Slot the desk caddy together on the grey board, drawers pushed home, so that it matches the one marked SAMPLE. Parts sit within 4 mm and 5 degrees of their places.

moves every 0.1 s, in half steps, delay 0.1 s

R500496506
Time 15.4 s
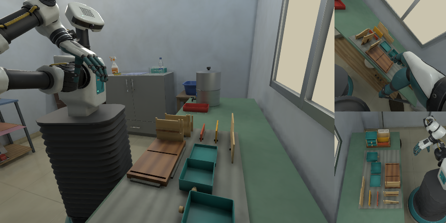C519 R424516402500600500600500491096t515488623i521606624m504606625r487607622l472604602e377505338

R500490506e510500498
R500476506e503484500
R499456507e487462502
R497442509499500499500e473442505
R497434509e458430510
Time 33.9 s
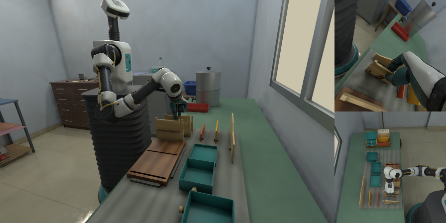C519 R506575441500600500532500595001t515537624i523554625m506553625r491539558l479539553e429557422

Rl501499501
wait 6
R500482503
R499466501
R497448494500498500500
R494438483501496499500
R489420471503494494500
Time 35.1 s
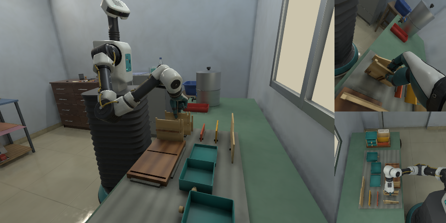C519 R506570440500600500532500595001t515538624i523554625m506553625r491538559l480538554e429554420

R486408459503494491500
R483398454503494491500
R480400451
R479406441504498498500
R478422430
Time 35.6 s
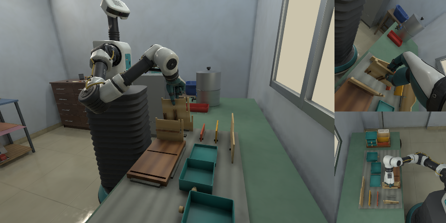C519 R503546429506600502528497596001t515538624i523554625m506553625r491538559l480538554e423528399

R477460414503500506500
R472502407503502511500
R468544412503502514500
R466566423505502513500
R462578436504502510500
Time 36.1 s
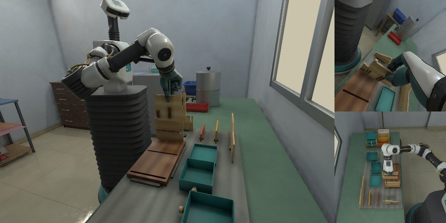C519 R497543409500600505528495596001t515538624i523554625m506553625r491538559l480538554e418517395

R459580444503504506500
R462570456499506501500
R471560467
R483544481497504497500
R491534492499502499500
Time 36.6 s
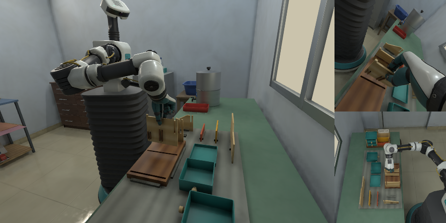C519 R488562396496600507532494595001t515538624i523554625m506553625r491538559l480538554e411514394

R497516500
hold
hold
hold
R497498503499498501500
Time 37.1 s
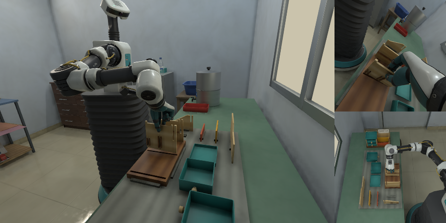C519 R487567394497600507533494594001t515538624i523554625m506553625r491538559l480538554e410515394

R499502504499496501500
R500506506497492503500
R502508507
R500508506500496503500
R499506504
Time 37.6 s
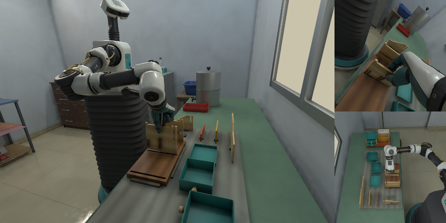C519 R487569395495600506529496596001t515538624i523554625m506553625r491538559l480538554e412519395

R500504503
R501502501
R503500500
R501502501499500499500
R497504503497500494500
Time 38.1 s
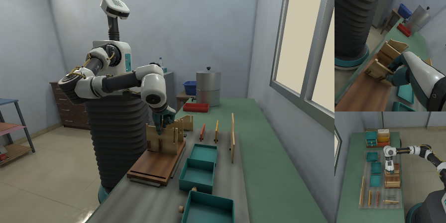C519 R488570395494600506529496596001t515538624i523554625m506553625r491538559l480538554e413523397

R493506504496500493500
R490506504496500493500
R492506506
R494504503500500497500
R497504503
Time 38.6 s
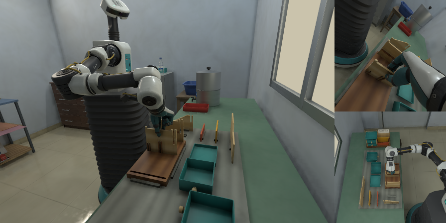C519 R487573395498600504528497596001t515538624i523554625m506553625r491538559l480538554e410518395

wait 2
Rt501513496i499494498m500494497l499500500
Rt500504499i500498499m500498499l499500500
R499496501t500499500i500501500m500501500l501500500
Rt500497500i500503500m500503500l501500500
Rt500495500i500505500m500505500
Rt500487500i500514500m500515500r500501503l500500503
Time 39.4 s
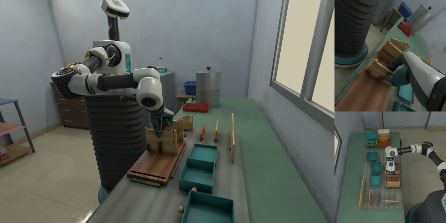C519 R487573395499600504528497596005t515536624i523556625m506555625r491538559l479538554e409518395

Rt500490500i500512500m500512500r500500503
Rt500494500i500508500r500502505
Ri501502500
Rr499501503l500500501
hold
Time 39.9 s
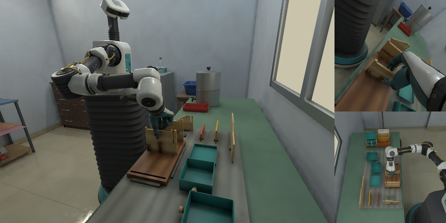C519 R487573395499600504528497596028t515525624i523568625m506568625r491539564l479538557e409518395

R499488504r500501501l500501501
R499476504r500501501
R500460503l500501501
R502452504
R509450517499500499500l500500501
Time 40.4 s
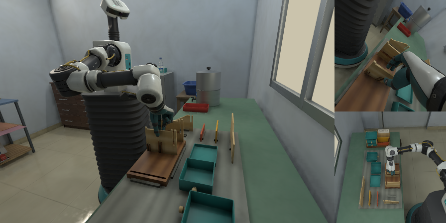C519 R487570395499600504528497596028t515525624i524568625m506568625r490540566l479539558e409515394

R518456536496500499500
R533464564494500497500
R544474584494500497500
R550488598494500494500
R552498602494502492500
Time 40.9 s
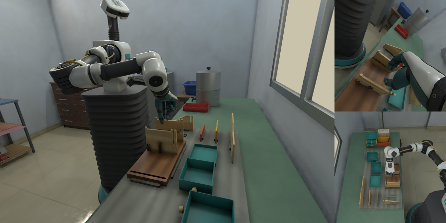C519 R493561406500600500528500596028t515525624i524568625m506568625r490540566l478539559e411516394

R552506602494502489500
R552508602495502487500
R552514602497502489500
R549516602497504489500
R549520602497504489500
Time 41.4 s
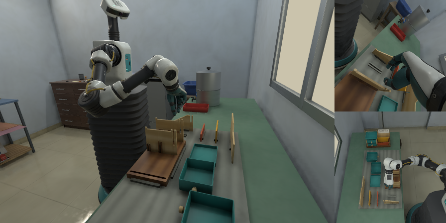C519 R506562430508600496530501595028t515525624i524568625m506568625r490540566l478539559e425543408

R546520599495504487500
R540520588497502489500
R529518571497502489500
R517520546
R506522525
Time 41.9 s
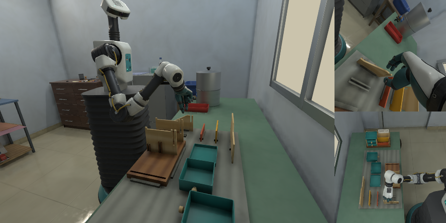C519 R517568452518598494532500595028t515525624i524568625m506568625r490540566l478539559e440564439

R503516508499500499500
hold
hold
hold
R497512503t500504500i500495500m500495500
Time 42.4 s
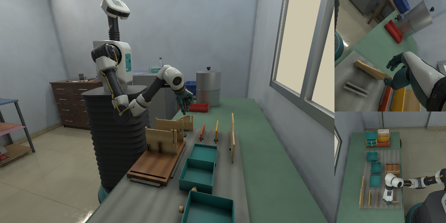C519 R519571455519598493533501594028t515525624i524568625m506568625r490540566l478539559e440567446

R499530501
R499544501t500504500i500495500
R499542501t500504500i500495500m500495500
R499532501i500495500
R499520501t500503500i500494500m500495500
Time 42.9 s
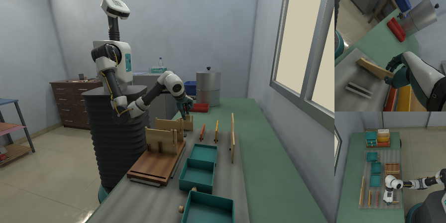C519 R519580455519598493533500594016t515530624i524561626m506562625r490540566l478539559e437569448

R499510501t500503500i500494500m500495500
Rt500504500i500494500m500495500
Rt500504500i500494500m500495500
Rt499504500i500495500m500495500
Rt499500500i499498499m500499500
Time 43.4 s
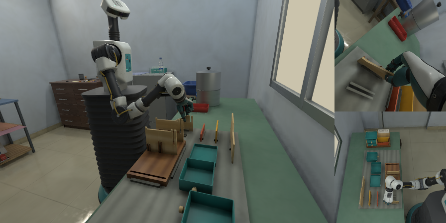C519 R519582455519598493533501594005t516535624i525554626m506554625r490540566l478539559e436570449

Rt500507498i498495498m500498499r500500499l501501499
Rt502515495i498493497m499496497r500500497l501501498
Rt502519493i498491496m499493496l501501497
Rr500500497
Rt502518494i497489496m500492496r500500497l500500498
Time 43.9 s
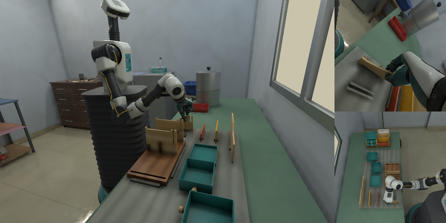C519 R519582455519598493533501594001t515537624i524553626m506553625r490540563l479540557e436570449

Rr500500497l500500498
Rr500498498l501498498
Rr500498498
Ri497491496r500498498
hold
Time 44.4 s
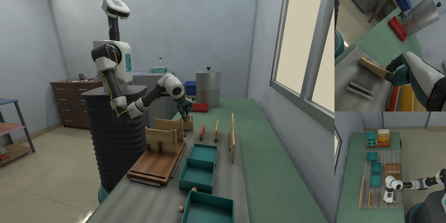C519 R519582455519598493533500594001t515536624i524552626m507553625r490539560l479538554e436570449

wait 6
R499482504
R499466501
R500450489501498499500
R498444470504498498500
R494434448506496500500
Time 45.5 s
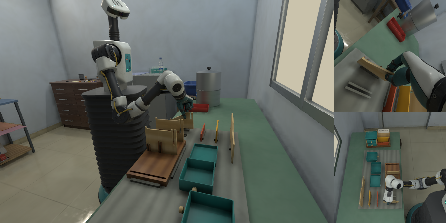C519 R519577454520598493532500595001t515537624i523553626m507553625r490538559l479538554e437568446

R490424432507494501500
R481420424509494503500
R475418421509496503500
R473420421506496503500
R473422419
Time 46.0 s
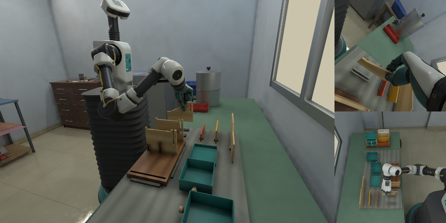C519 R516560438519598499529495596001t515537624i523553626m507553625r490538559l479538554e433550417

R472428413
R471436409
R472448402500502500500
R475462396497502500500
R475480393
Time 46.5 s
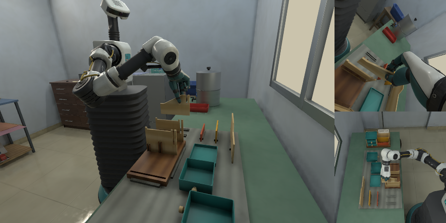C519 R509544415518598501528494596001t515537624i523553626m507553625r490538559l479538554e423525398

R472494393496502502500
R466510396496502504500
R462524398497502506500
R457538406500500506500
R453550413500500506500
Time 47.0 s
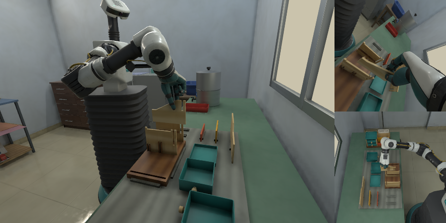C519 R502544388516599498530497595001t515537624i523553626m507553625r490538559l479538554e419516395

R449560421500500506500
R446566429502502504500
R445570436
R446572440500502500500
R454564450497504497500
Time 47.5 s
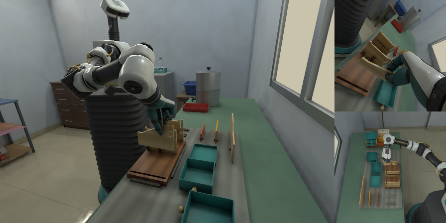C519 R489560368513599500530496595001t515537624i523553626m507553625r490538559l479538554e419517395

R464554460496504496500
R478540476494504497500
R490530493
R496516502
hold
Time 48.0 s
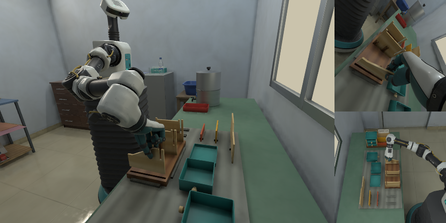C519 R482573359516599498533497594001t515537624i523553626m507553625r490538559l479538554e419520396

hold
hold
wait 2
R497494506
hold
R496496504
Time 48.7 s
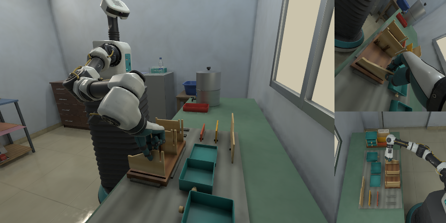C519 R482574359515599498533497594001t515537624i523553626m507553625r490538559l479538554e419521396

hold
hold
hold
R499498507499498501500
R500500508497498503500
R500504511496498504500
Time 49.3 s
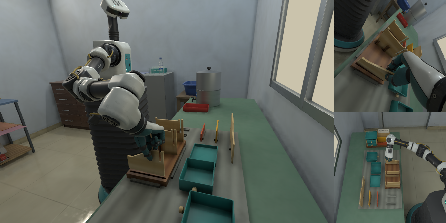C519 R482574359515599497532498595001t515537624i523553626m507553625r490538559l479538554e419521396

R499506510494498506500
R499506507
R499506504
R499506504
R499504504
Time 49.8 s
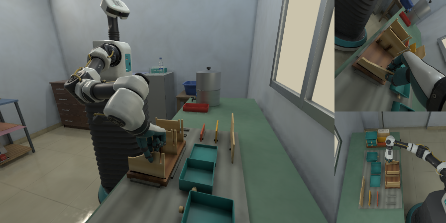C519 R482577360512599495531501595001t515537624i523553626m507553625r490538559l479538554e419523397

R503500503
R503498503
R500502503498500496500
R493504504496500493500
R490506504496500493500
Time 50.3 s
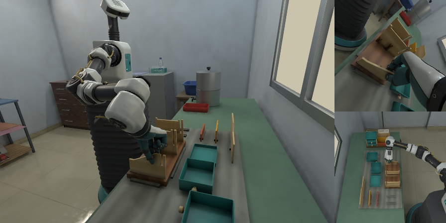C519 R483579360513599495531501595001t515537624i523553626m507553625r490538559l479538554e420524397

R492504506497500494500
R494504506
R496502504
hold
hold
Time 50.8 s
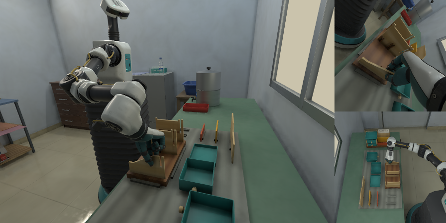C519 R482580360517598493531502595001t515537624i523553626m507553625r490538559l479538554e416522396

Rt501512496i498493497m499494497
R499496504t500504499i500498499m500498499
R499486504t500499500i500501500m500501500
R499472504t500497500i500503500m500503500
R497454503t500495500i500506500m500506500r500500501
R500442506t500486500i500517500m500515500r500501503l500500503
R514440511500510500500t500491500i500513500m500513500r500500503
